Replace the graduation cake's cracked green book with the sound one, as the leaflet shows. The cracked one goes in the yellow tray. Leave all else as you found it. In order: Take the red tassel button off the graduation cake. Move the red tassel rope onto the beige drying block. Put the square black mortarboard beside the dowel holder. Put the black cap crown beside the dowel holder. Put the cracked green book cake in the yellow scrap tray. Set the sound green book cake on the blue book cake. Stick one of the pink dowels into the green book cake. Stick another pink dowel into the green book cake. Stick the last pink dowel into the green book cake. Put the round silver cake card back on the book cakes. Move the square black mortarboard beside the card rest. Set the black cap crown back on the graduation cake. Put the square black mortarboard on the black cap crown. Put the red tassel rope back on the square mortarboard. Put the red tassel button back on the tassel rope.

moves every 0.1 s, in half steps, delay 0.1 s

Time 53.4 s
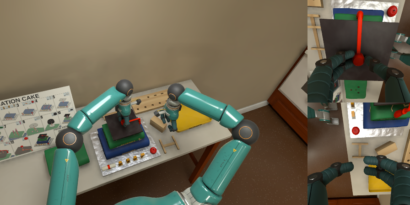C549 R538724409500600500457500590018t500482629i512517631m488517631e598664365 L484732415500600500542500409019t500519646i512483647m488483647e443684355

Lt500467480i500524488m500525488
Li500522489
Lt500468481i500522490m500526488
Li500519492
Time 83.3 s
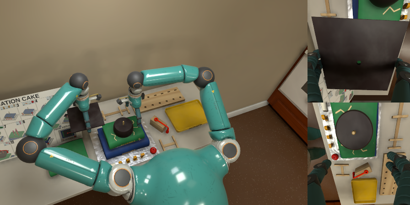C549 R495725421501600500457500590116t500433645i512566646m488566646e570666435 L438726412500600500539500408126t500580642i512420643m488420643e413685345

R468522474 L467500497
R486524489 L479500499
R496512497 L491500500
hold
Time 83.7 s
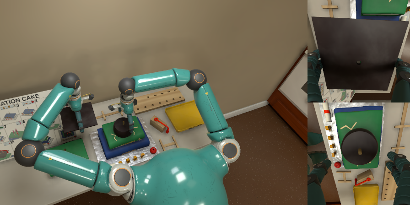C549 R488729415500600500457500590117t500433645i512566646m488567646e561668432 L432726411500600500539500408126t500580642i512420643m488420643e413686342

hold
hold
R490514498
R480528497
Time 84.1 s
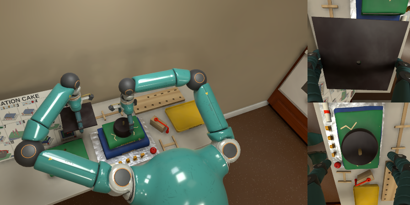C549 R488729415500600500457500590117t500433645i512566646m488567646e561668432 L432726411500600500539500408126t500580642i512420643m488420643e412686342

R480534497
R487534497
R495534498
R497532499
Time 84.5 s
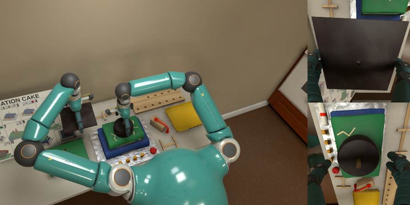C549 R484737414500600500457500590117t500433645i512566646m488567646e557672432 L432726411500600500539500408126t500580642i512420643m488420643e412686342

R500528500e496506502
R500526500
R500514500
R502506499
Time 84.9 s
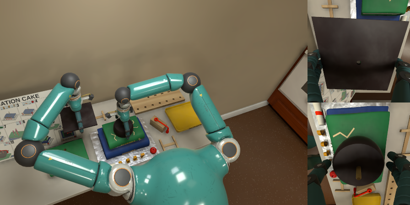C549 R484742414500600500457500590117t500433645i512566646m488567646e556674433 L432726411500600500539500408126t500580642i512420643m488420643e412686342

hold
hold
Rt500505500i500495500m500495500
Rt500506500
Ri500495500m500495500
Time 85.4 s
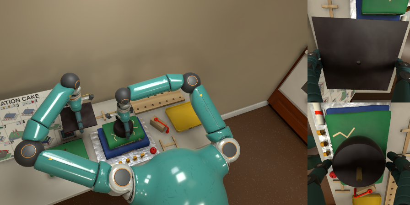C549 R484743414500600500457500590112t500435645i512564647m488564647e556674433 L432726411500600500539500408126t500580642i512420643m488420643e412686342

Ri500495500m500495500
Rt500501500i500495500m500495500
Rt500501500i500495500m500495500
Rt500503500i500495500m500495500
Rt500503500i500495500m500495500
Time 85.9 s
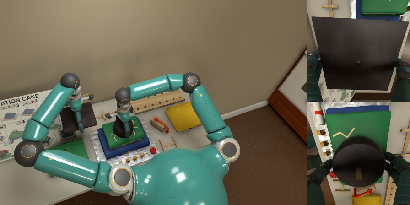C549 R484743414500600500457500590101t500439646i512557646m488557646e556674433 L432726411500600500539500408126t500580642i512420643m488420643e412686342

Rt500499500i500494500m500499500
Rt500503501i500497501m500497501
Rt500507501i500496501m500495501
Rt500511501i500494501m500492501
R500500500i500493501 Lt500492504m500505502
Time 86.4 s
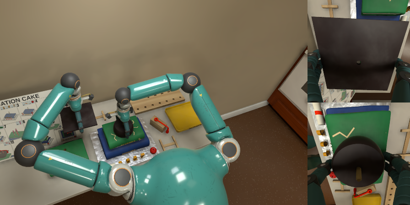C549 R484743414500600500457500590097t500441646i512555647m488555647e556674433 L432726411500600500539500408126t500580642i512420643m488420643e412686342

Rt500511500i500491500m500491500
Rt500510501
Rt500510501i500491500m500491500
hold
R500498500
R500492500
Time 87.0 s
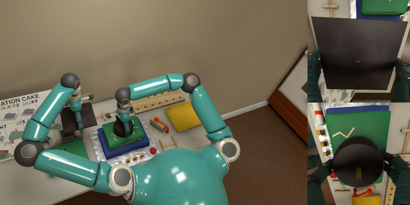C549 R484743414500600500457500590093t500442646i512552647m488553647e556674433 L432726411500600500539500408126t500580643i512420643m488420643e412686342

R500482500
R500470500
R500460500
R500452500
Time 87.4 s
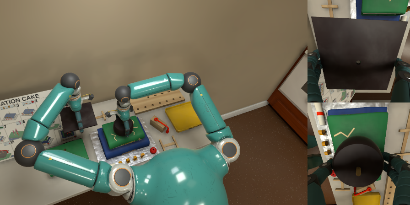C549 R484739414500600500457500590093t500442646i512552647m488552647e556673432 L432726411500600500539500408126t500580643i512420643m488420643e412686342

R502450499
R499450498
R500450500e503478485
R503450510e507478487
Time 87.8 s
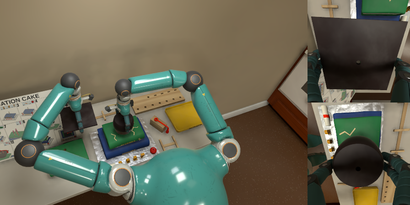C549 R484729414500600500457500590093t500442646i512552647m488552647e557669430 L432726411500600500539500408126t500580643i512420643m488420643e412686342

R507454523
R516476553
R525506584
R527530596 L501500502
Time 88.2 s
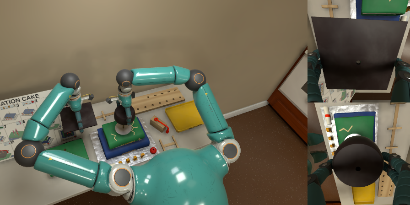C549 R486720420500600500457500590093t500442646i512552647m488552647e560666430 L432726411500600501539500408126t500580643i512420643m488420643e412686342

R528546594e530530536
R528556589e525532535
R525558588e524536533
R525560588e520538530
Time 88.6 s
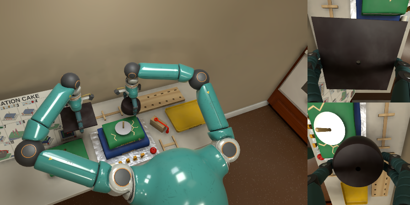C549 R492729441500600500457500590093t500442646i512552647m488552647e567673439 L432726411500600500539500408126t500580643i512420643m488420643e412686342

R527562587e515540528 Lt500494503m500506503
R526560586
R525560584
R526560586
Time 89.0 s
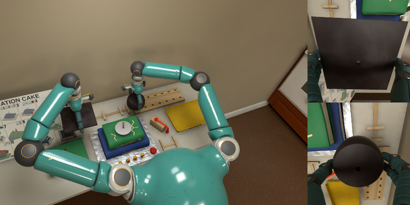C549 R498743461500600500457500590093t500442646i512552647m488552647e570682445 L432726411500600500539500408126t500580643i512420643m488420643e412686342

R524562582
R517566559
R509568534e495536507
R505560513e498526505
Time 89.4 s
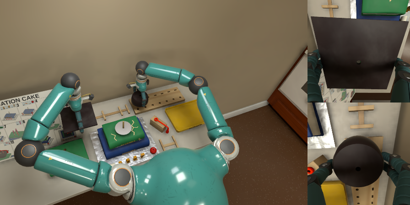C549 R502757477500600500457500590093t500442646i512552647m488552647e571693449 L432726411500600500539500408126t500580643i512420643m488420643e412686342

R502548504e500522504
R500532500e497516504
R499520498
hold
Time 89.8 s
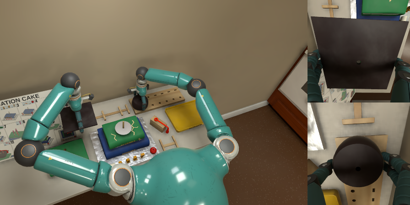C549 R503768479500600500457500590093t500442646i512552647m488552647e571698450 L432726411500600501539501408126t500580643i512420643m488420643e413685342

hold
hold
R500500500t500507500i500495500m500495500 L509498509
R500498500t500502500i500498500m500498500 L518498518
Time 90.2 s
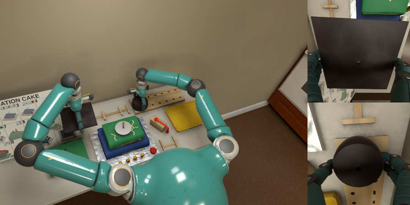C549 R503770479500600500457500590093t500443646i512552647m488552647e571699450 L432726411500600500539500408126t500580643i512420643m488420643e412685342

Rt500499500i500501500m500501500 L529500526
R500492500t500498500i500502500m500502500 L535500533
R500474500t500497500i500504500m500504500 L545498544
R502456499t500496500i500505500m500505500 L553500551
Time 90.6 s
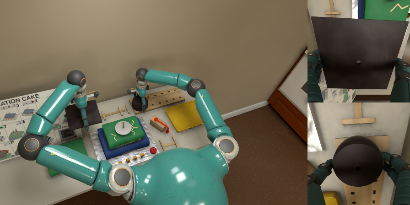C549 R503769479500600500457500590096t500441646i512553646m488553646e571699450 L437726417500600500539500408126t500580643i512420643m488420643e414685349

R511444487t500491500i500512500m500512500 L560504555
R523440475t500493500 L561510556e530490566
R539442457t500496500e552448500 L561518556e531494565
R554450443e569446498 L561522556e532500567
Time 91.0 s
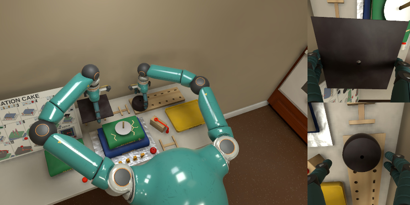C549 R505758476500600500457499590114t500433646i512564647m488564647e575692450 L450727429500600500539500408126t500580643i512420643m488420643e419683363

R560452437e575452497 L561524556e536502565
R561456435e571460493 L561526556e538504564
R559456436 L558526556e541508562
R559454436 L558526556i500506503m500505502e546510562
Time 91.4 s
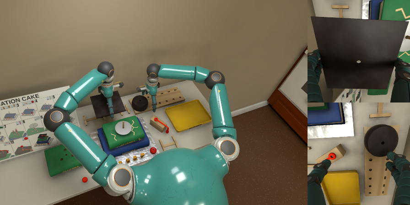C549 R516748465499600501457499590117t500432646i512566647m488566647e591681449 L462732440500600500539500408126t500580643i512420643m488420643e427684378

R559452436t500501500 L560528555e549512560
R559452436 L560528555e552512557
R559454436 L558526556e555514555
R557456437 L558526556e561512552
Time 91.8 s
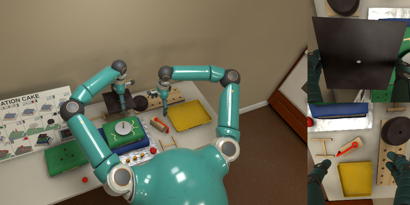C549 R529738451499600501457499590116t500432646i512566647m488566647e606674445 L475738452500600500539500408126t500580643i512420643m488420643e438686391

R551458442 L559530553
R546462449 L559532553
R534472462 L555540550
R525482474 L553542549
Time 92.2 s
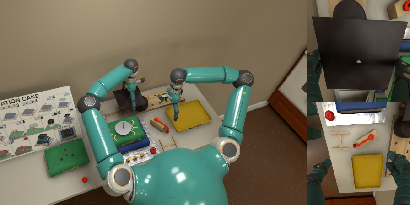C549 R543727436499600501457499590116t500433646i512566647m488566647e618669440 L489746466500600500539500408126t500581643i512420643m488420643e452690402

R511490487 L550542548
R503498496 L548540545
L538540534
L525540523
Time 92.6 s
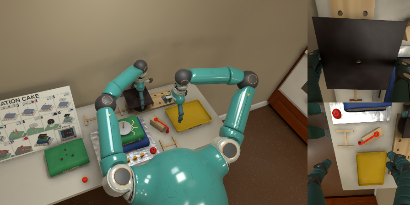C549 R546725433500600501457499590116t500433646i512566647m488566647e621669439 L499754476501600500539500408126t500581643i512420643m488420643e467697410

L511536512
L505530504
L500522500
L500516500
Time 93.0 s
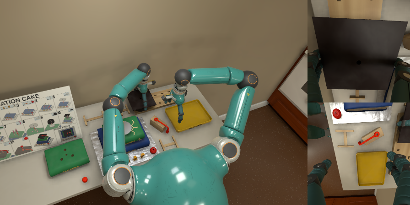C549 R546725432500600500457500590116t500433646i512566647m488566647e621669439 L504763480500600500539500408126t500581643i512420643m488420643e473703413

hold
L500500500
hold
hold
R490500498498500501500t500496500i500504500m500504500 Lt500495502i500505502m500504502
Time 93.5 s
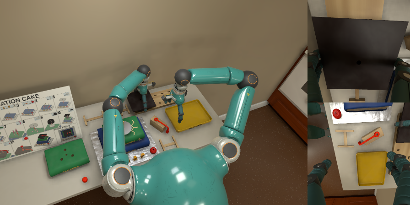C549 R546725432500600500457500590116t500433646i512566647m488566647e621669439 L504765480500600500539500408126t500581643i512420643m488420643e473704413

R479498495t500487497i500513497m500513497 Lt500498501i500502501m500501501
R472498494497500504500t500482493i500518493m500518493 L500498500t500501500i500499500m500499500
R467500492498500505500t500486494i500514494m500514494 L500492500t500502499i500498499m500498499
R461502491498500505500e472492503 L500472500t500503498i500497498m500497498
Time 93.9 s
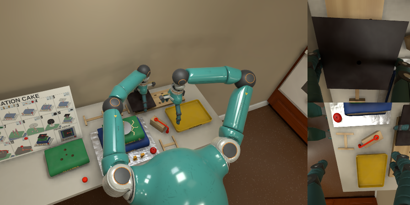C549 R542725432499600499457500590126t500422643i512577644m488577644e617668440 L504765480500600500539500408126t500582642i512419643m488419643e473704413

R454500490498500505500e468490503 L498454496t500503497i500496497m500496497
R452498489497500508500e466494504 L492444484t500503497i500497498m500498498
R449500488497500508500e464498505 L483442468501500497500m500499499
R449500488497500506500e460498505 L473436448502498495500m500499499
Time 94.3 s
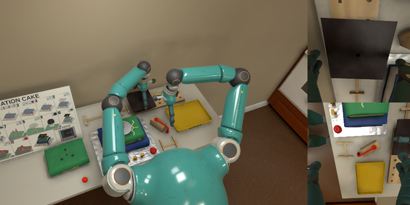C549 R533725429494600497457500590126t500414639i512584640m488584640e610667440 L503756479500600501539500408126t500585639i512416641m488416641e471699412

R447500489497500506500e460498505 L466432434502498495500
R447500489497500508500e461498502 L462434427501500493500
R449502488497500508500 L462440423501500493500
R449500488497500508500 L461442421501498493500
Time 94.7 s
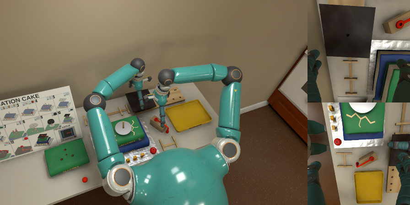C549 R521725427489599495457500590126t500414639i512584640m488584640e601666441 L496742465505600503540501408126t500586638i512416640m488415640e453689403

R446498487497500508500 L460444419503498492500
R449500488497500506500 L459448416503500492500e431470428
R449502488497500506500 L456454415501500493500
R449506488497500508500 L455468413501498493500
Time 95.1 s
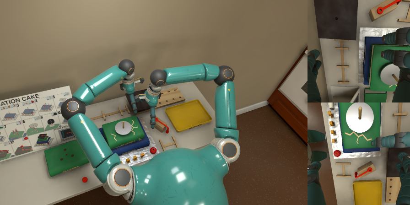C549 R509725424484598492457500590126t500414639i512584640m488584640e592667442 L488730447510599506541501409126t500586638i512416640m488415640e436683387

R454514490497500508500 L455482408503498492500
R469528493e479508502 L453494405503498492500
R485540497499500503500e487512505 L453500405502500490500
R495542498e495514507 L455510408502500490500
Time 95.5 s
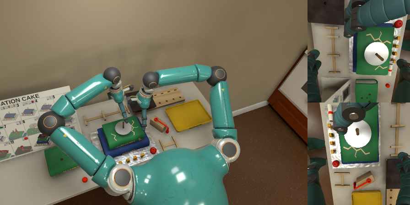C549 R500728422480597490457500590126t500414639i512584640m488584640e585669442 L478725427516598508542501409126t500586638i512416640m488415640e421682367

R500540500e495514507 L459524416501500493500
R500534500 L471550443500500496500
R500528500 L487570475
R501522502 L495564494
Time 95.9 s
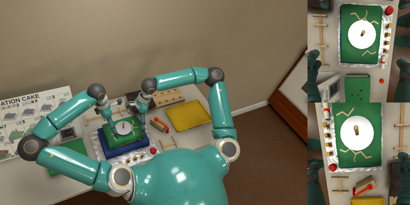C549 R499737421479597490457500590126t500414639i512584640m488584640e584672444 L470731409521597510542500409126t500586638i512416640m488415640e413686346

R501516502 L498544501
R500508500 L500522500
L500508500
hold
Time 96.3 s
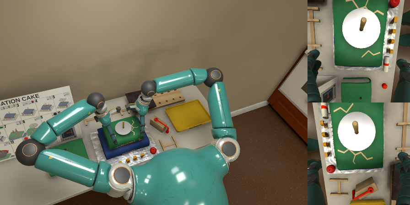C549 R499740422479597490457500590126t500414639i512584640m488584640e583674444 L469741408521597510542500409126t500586638i512416640m488415640e412689344

hold
R500520500 L502516499
R500538500 L504534498
R500540500 L502538499
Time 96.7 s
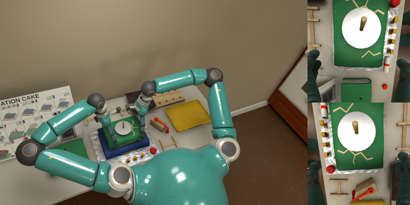C549 R499741422479597490457500590126t500414639i512584640m488584640e583674445 L469742408521597510542500409126t500586638i512416640m488415640e411690344

R500534500 L502532499
R502528499 L500530500e499500498
R502524499e496506502 L500524500
R500516500e497500499 L500512500
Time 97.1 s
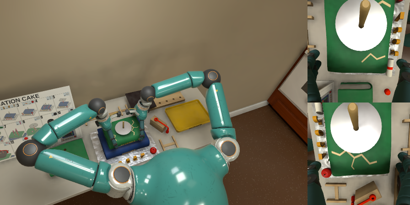C549 R499750421479597490457500590126t500414639i512584640m488584640e582678446 L470750408521597509542500409126t500586638i512416640m488415640e411691345

hold
hold
hold
Rt500507504i500495503m500495503 Lt500497503i500505504m500504503
hold
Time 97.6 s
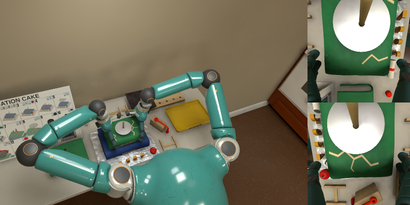C549 R499752421479597490457500590126t500414639i512584640m488584640e582678446 L470752408521597510542500409126t500586638i512416640m488415640e411692345

Rt500506504i500495503m500495503 Lt500496503i500506504m500504503
Rt500503502i500496503m500496503 Lt500494504i500509504m500505503
Rt500503502i500496503m500496503 Lt500494503i500509503m500505503
Rt500499499i500495503m500501500 Lt500495503i500503501m500506503
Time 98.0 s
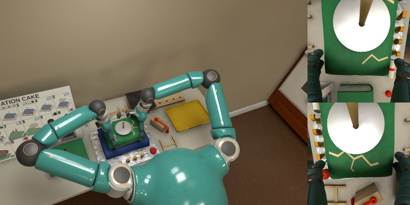C549 R499752421479597490457500590126t500420643i512580643m488580643e582678446 L470752408521597510542500409126t500583641i512421644m488419643e411692345

Ri500498501m500497501 Lt500500499i500501500m500505502
Rt500505502i500495502m500493503 Lt500498501i500502501m500502501
Rt500511504i500490503m500488504 Lt500492503i500507503m500505502
Rt500515506i500487505m500486505 Lt500486505i500512504m500509503
Ri500488504 Lt500485505i500512504m500511503
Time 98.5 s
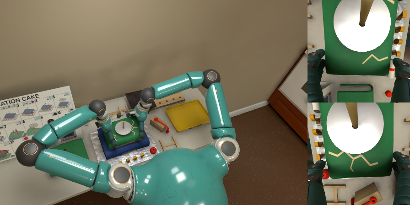C549 R499751422479597490457500590126t500422644i512576645m488577645e582678446 L470752408521597510542500409126t500580643i512424645m488423645e411692345

Rt500513505i500488504 Lt500484506i500514505m500512505
Lt500484506i500515505m500512505
Lt500483506i500516504m500513504
Rt500515505i500486503m500487503 Li500514503m500512503
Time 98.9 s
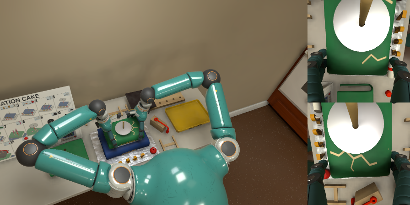C549 R499751421479597490457500590126t500425645i512572647m488573646e582678446 L470752408521597510542500409126t500575645i512428647m488428647e411692345

R500498500 L500500500
R500492500 L500494500
R500482500 L500484500
R500470500 L500470500
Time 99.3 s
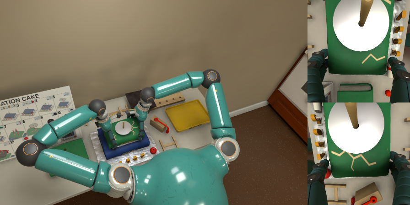C549 R499751421479597490457501590124t500428646i512569647m488569647e582678446 L470751408522597509542499409124t500572646i512431648m488431648e411691345

R500458500 L500458500
R500448500 L500448500
R500444500 L500444500
R500444500 L500444500
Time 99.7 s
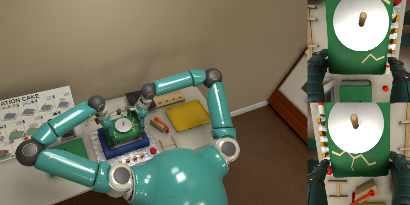C549 R499743422479597490457500590123t500429647i512568647m488568647e583675445 L470743408521597510542500409123t500571647i512432648m488432648e412690344

R500444500e504474487 L500444500500498500500
R500444500e504474487 L502444499
R500444500e503478487 L502444499
R500446500e503480487 L500446500i500512503m500508502
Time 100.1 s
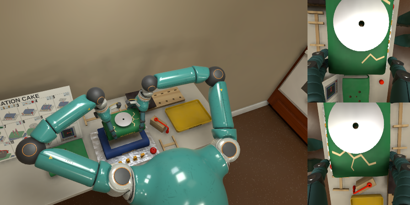C549 R499731422479597490457500590123t500429647i512568647m488568647e584670442 L470731408521597510542500409123t500571647i512432648m488432648e413686344

R502444499 L503446501
R503444501 L505444502
R519452510 L519452510
R544470524 L544470524e519476546
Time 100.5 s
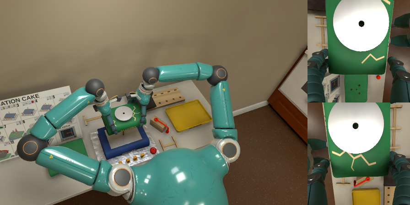C549 R499719422479597490457500590123t500429647i512568647m488568647e585666440 L470719408521597510542500409123t500571647i512432648m488432648e414683347

R567490538500500500500 L569488538
R579502545 L581502544500498500500
R583508547e583518509 L584510544
R580512546500498500500e582518502 L584512544502498499500
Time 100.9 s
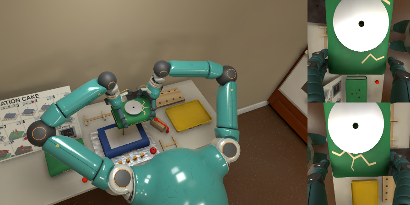C549 R512716429479597490457500590123t500429647i512568647m488568647e599667442 L483716415521597510543500410123t500571647i512432648m488432648e420679360

R579520545e579522500 L581518544
R579526545t500512503i500489503e576528499 L581526544500498500500
R578532545e572530496 L579532545
R577536544e568530492 L578534543502498499500t500487503i500513503m500507502
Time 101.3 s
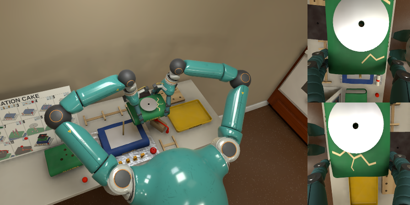C549 R528719438479597490456500590123t500429647i512568647m488568647e617672442 L499720424521597510543500410123t500571647i512432648m488432648e430677377

R576538542499500498500e566530488 L577536539
R575538540e562530486 L577538539
R576540542500498500500e561530482 L576538542500498500500
R574540543e557528480 L576536542
